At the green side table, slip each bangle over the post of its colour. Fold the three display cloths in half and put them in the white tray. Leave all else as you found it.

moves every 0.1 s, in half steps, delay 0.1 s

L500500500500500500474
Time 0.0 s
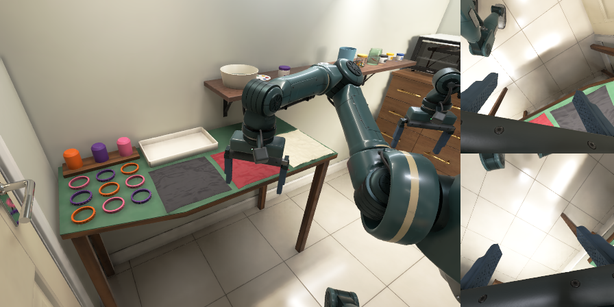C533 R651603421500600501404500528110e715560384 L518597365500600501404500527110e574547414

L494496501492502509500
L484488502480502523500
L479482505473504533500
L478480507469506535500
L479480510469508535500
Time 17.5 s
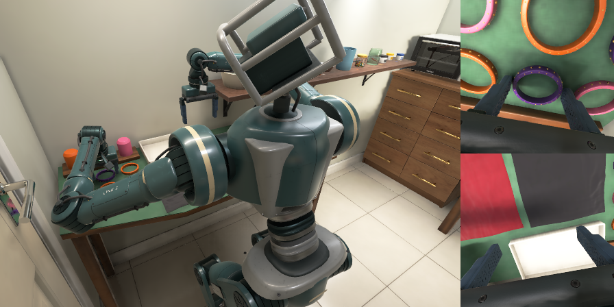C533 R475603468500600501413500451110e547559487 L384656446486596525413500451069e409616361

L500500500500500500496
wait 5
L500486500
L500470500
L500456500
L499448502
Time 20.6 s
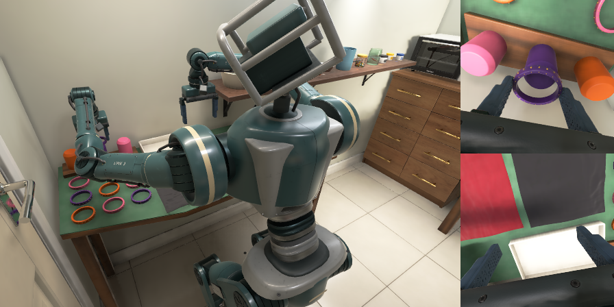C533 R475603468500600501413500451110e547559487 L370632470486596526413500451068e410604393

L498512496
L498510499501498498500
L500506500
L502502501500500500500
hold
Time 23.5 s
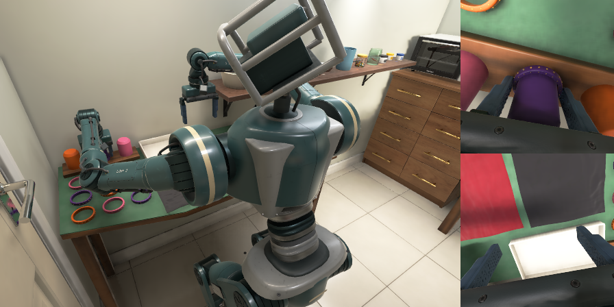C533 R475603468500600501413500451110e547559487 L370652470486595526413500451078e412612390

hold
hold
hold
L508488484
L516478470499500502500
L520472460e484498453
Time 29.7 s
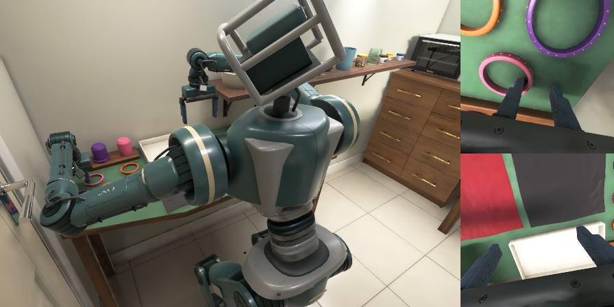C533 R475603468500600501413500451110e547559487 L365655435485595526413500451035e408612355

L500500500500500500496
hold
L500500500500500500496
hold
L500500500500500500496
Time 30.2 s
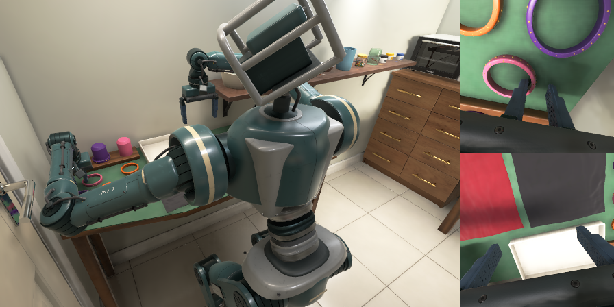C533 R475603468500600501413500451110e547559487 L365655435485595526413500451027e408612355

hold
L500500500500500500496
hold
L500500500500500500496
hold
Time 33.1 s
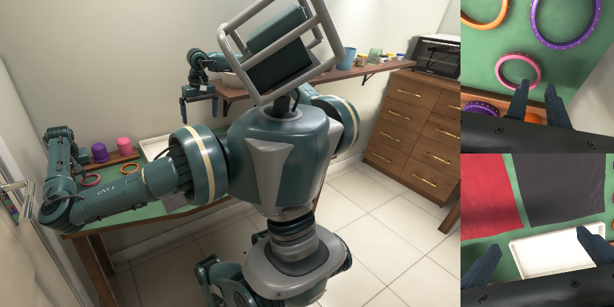C533 R475603468500600501413500451110e547559487 L365650435486595526413500450024e407610355

L502496501500500500540
L503492502500500500540
L508490506500500500540
L512492508499500502540
L518494509499500502540
L519496511
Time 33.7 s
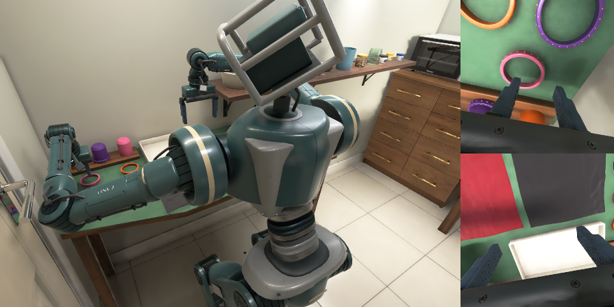C533 R475603468500600501413500451110e547559487 L367649436485595526413500450058e407610356

L519498511
L517500511500502500500
L515500510
L513500506
hold
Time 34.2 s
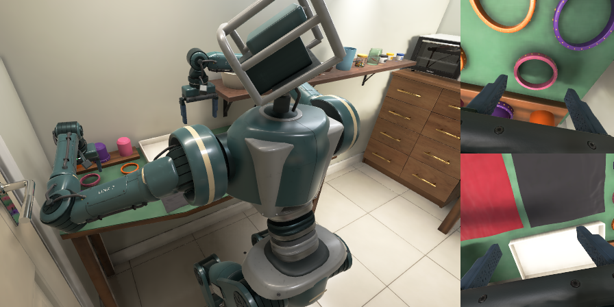C533 R475603468500600501413500451110e547559487 L371648439485595526413499451084e407611357

hold
hold
L500506500
L502512501
L502518501
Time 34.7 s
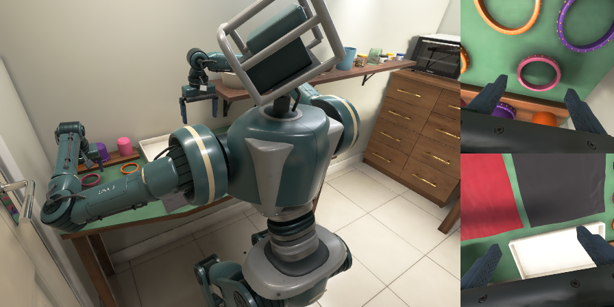C533 R475603468500600501413500451110e547559487 L372649439485596526413500451084e408611357

L502522501
L500524500
L500524500
L500518500501500498500
L500514500
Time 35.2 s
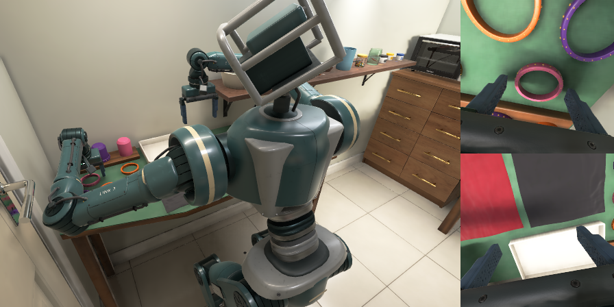C533 R475603468500600501413500451110e547559487 L372655439486596526413500451084e408613356

hold
L500504500
hold
hold
L500500500500498500496
hold
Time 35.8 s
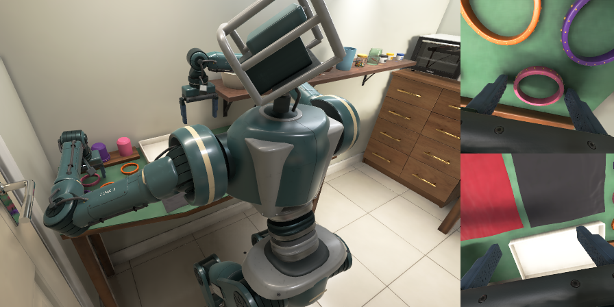C533 R475603468500600501413500451110e547559487 L372656439486595526413500451084e408614356

hold
L500500500500502500496
hold
L500500500500500500496
hold
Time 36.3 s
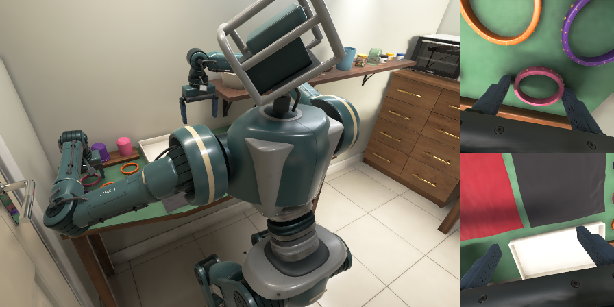C533 R475603468500600501413500451110e547559487 L372656439486595526413500451072e408614356

L500500500500500500496
hold
L500500500500500500496
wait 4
L500486500
L499470502
L501456503
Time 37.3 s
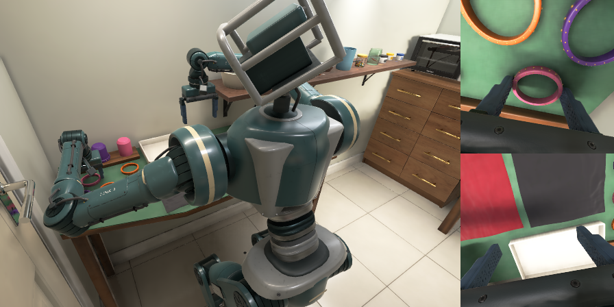C533 R475603468500600501413500451110e547559487 L372654439486595526413500451070e408613357

L503452507
L507446512
L509440518
L514438529
L519442539
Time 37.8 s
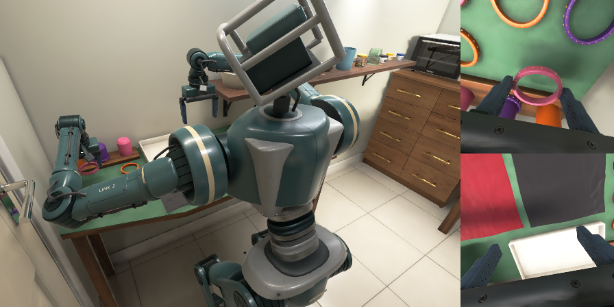C533 R475603468500600501413500451110e547559487 L374640442486595526413500451070e407610362

L525452553
L530462563
L532476570
L533486573
L533494573
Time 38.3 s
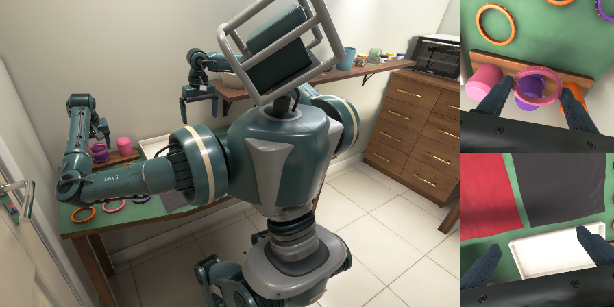C533 R475603468500600501413500451110e547559487 L381630457486596526413500451070e408608380

L532500570499500502500
L530504566
L528506562
L525506556
L524506547
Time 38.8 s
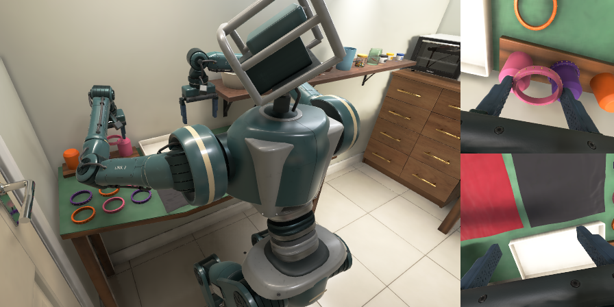C533 R475603468500600501413500451110e547559487 L388631475485596525413500451070e412608395

L518506538
L513504531
L508502517
L504500508
hold
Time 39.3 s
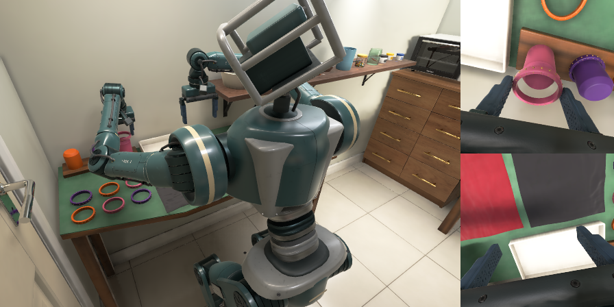C533 R475603468500600501413500451110e547559487 L392632483485596525413500451070e415607401

L500500500
L498502499
L499508497
L498514496
L498518499e497504493
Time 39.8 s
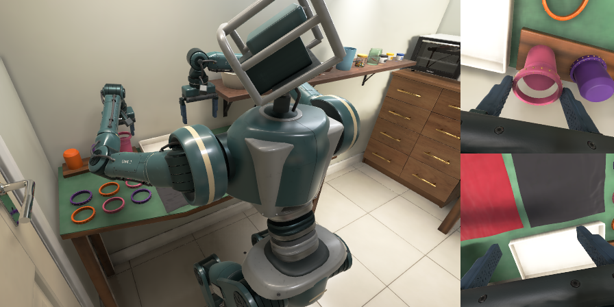C533 R475603468500600501413500451110e547559487 L392633482485596526413500451070e415608400

L498518499e497502493
L500520500
L500520500
L500524500
L500526500
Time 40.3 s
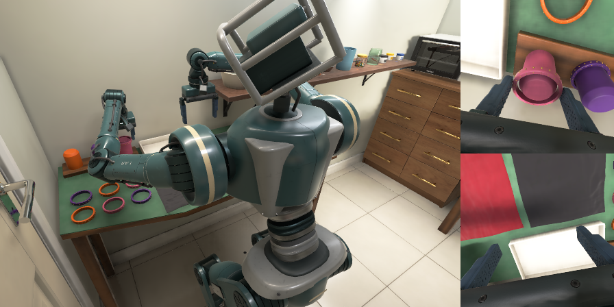C533 R475603468500600501413500451110e547559487 L392639482485596525413500451070e415609399

L500530500
L500532500
L500532500
L500532500
L500530500
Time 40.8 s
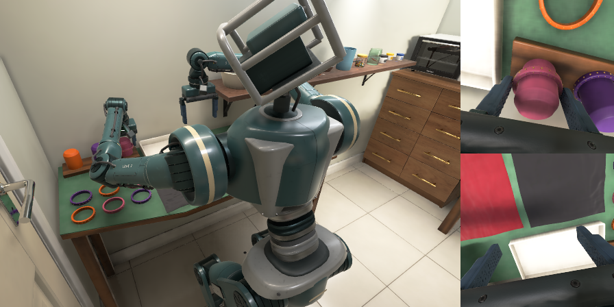C533 R475603468500600501413500451110e547559487 L392648482485596525413500451070e416613398

L500526500
L500524500
L500522500
L500512500
hold
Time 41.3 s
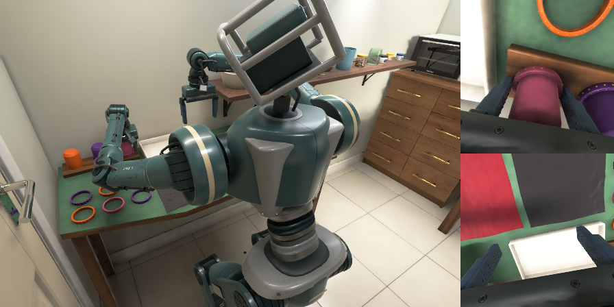C533 R476603467500600501413500451110e547559487 L392652482485595526413500451070e416615397

hold
L500508500498500499514
hold
hold
hold
hold
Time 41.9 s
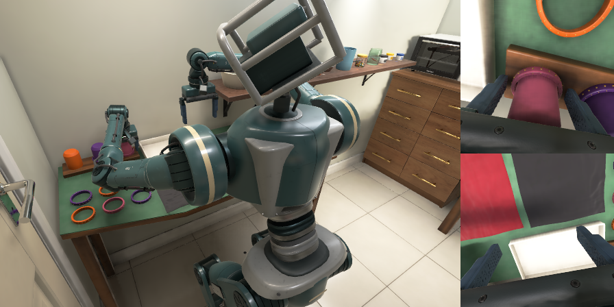C533 R476603468500600501413500451110e547559487 L392652482486596526413500451084e417615397

hold
L509492487
L518482473
L520474463
L520476460
L521478461
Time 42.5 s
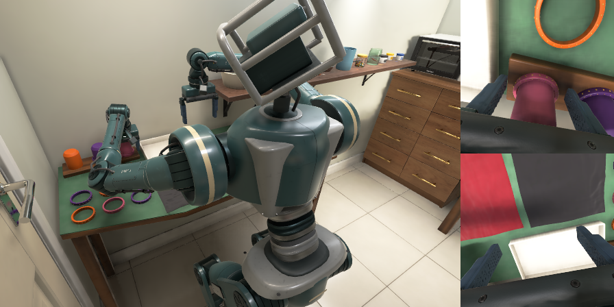C533 R476603468500600501413500451110e547559487 L395649477485596526413500451084e414616391

L520482463
L519486465
L518494462
L521504454500500500500
L522514450e490508443
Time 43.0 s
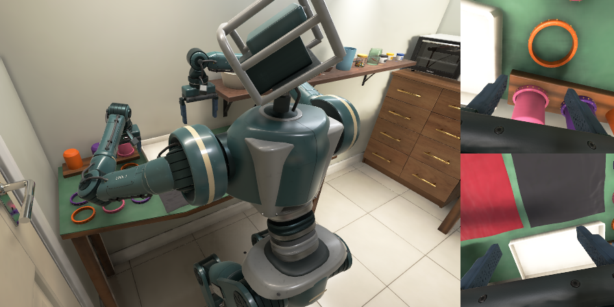C533 R475603468500600501413500451110e547559487 L401645466485596525413500451084e412618381

L518524455e491506448
L514528468
L506518484
L501506496
hold
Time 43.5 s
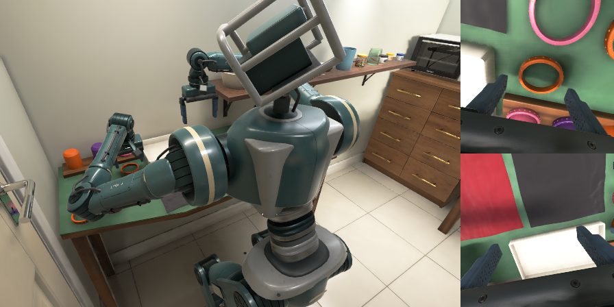C533 R475603468500600501413500451110e547559487 L404650458485596526413500451084e411619372

hold
L498506499
L497512498
L497520498
L498522499
L500522500
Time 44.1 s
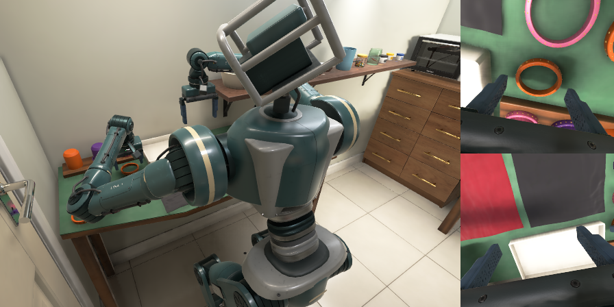C533 R475603468500600501413500451110e547559487 L404653458486596525413500451084e411620372

L500518500
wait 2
L500500500
hold
L500500500500500500496
hold
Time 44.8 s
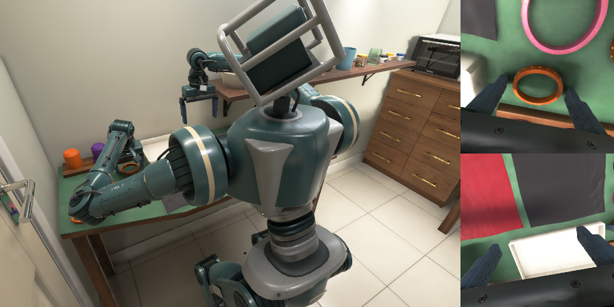C533 R475603468500600501413500451110e547560487 L404656458486596525413500451084e412621371

hold
L500500500500500500496
hold
L500500500500500500496
hold
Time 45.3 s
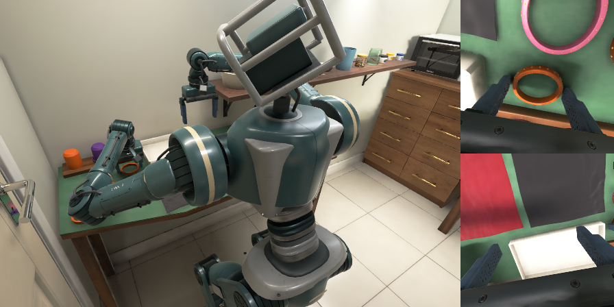C533 R475603468500600501413500451110e547560487 L404656458486596525413500451072e412621371

L500500500500500500496
hold
L500500500500500500496
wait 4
L500486500
L497472501
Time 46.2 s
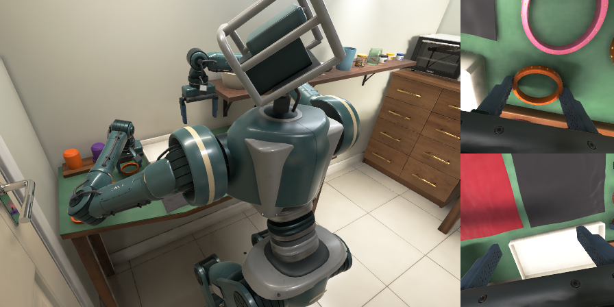C533 R475603468500600501413500451110e547560487 L404656458486596525413500451068e412621371

L496458499
L494454498
L488448499
L483442500
L471440500
